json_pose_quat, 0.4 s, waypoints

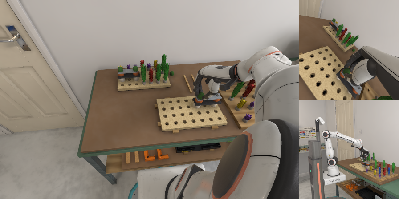R 445 -146 138, 4 1 -100, 94 35 5, 16, tips 20 46 176, 35 83 178, 8 84 177, -14 61 79, -31 59 72. Base. Camera 17 148 628, 65 -7 -76, -10 -100 0
{"arm": {"position": [0.445, -0.146, 0.138], "rotation": [0.014, 0.571, 0.821, 0.019], "gripper": 0.016, "thumb": [0.020, 0.046, 0.176], "index": [0.035, 0.083, 0.178], "middle": [0.008, 0.084, 0.177], "ring": [-0.014, 0.061, 0.079], "little": [-0.031, 0.059, 0.072]}, "base": [0.000, 0.000, 0.000]}

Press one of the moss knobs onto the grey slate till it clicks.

{"arm": {"position": [0.446, -0.146, 0.141], "rotation": [0.013, 0.571, 0.821, 0.019], "gripper": 0.004, "thumb": [0.020, 0.047, 0.176], "index": [0.035, 0.084, 0.178], "middle": [0.009, 0.085, 0.177], "little": [-0.030, 0.059, 0.072]}}
